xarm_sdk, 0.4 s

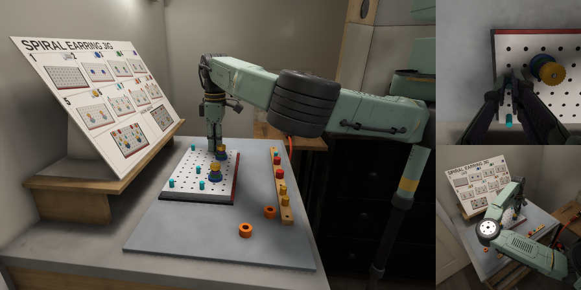R 714 -115 51, 0 0 -100, 0 100 0, 9. Base. Camera 601 588 345, 14 -91 -38, -99 -14 -1
arm.set_servo_cartesian([714.2, -115.0, 50.7, -179.9, -0.1, 179.9])
arm.set_gripper_position(61)
base.move(0.0, 0.0, 0.0)

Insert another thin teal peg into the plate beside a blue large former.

arm.set_servo_cartesian([714.2, -115.0, 50.1, -179.9, -0.1, 179.8])
arm.set_gripper_position(148)
base.move(-0.1, 0.2, 0.0)
